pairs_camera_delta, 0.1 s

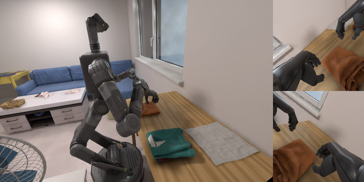R 111 84 979, 4 83 55, 86 -31 40, 34, tips 15 22 124, 21 71 125, 4 71 126, -13 72 122, -27 73 109. L 66 13 1156, 11 97 21, -98 7 19, 33, tips 15 -23 124, 21 -71 125, 4 -71 125, -12 -71 122, -28 -73 109. Base. Camera 1362, -7 -92 -39

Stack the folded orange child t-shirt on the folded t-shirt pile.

R: position x=+2 y=-1 z=+2 rotation rx=-0.3 ry=+0.4 rz=-0.1 grip=+1 thumb thumb_x=+0 thumb_y=-1 thumb_z=+0 index index_x=+0 index_y=+2 index_z=+0 middle middle_x=+0 middle_y=+1 middle_z=+0 ring ring_x=+0 ring_y=+1 ring_z=+0 little little_x=+0 little_y=+2 little_z=+0 | L: position x=+1 y=+0 z=+1 rotation rx=+0.0 ry=+0.2 rz=+0.1 grip=+1 thumb thumb_x=+0 thumb_y=+0 thumb_z=+0 index index_x=+0 index_y=+0 index_z=+0 middle middle_x=+0 middle_y=+0 middle_z=+0 little little_x=+0 little_y=+0 little_z=+0 | base forward=+0 left=+0 turn_left=+0.0
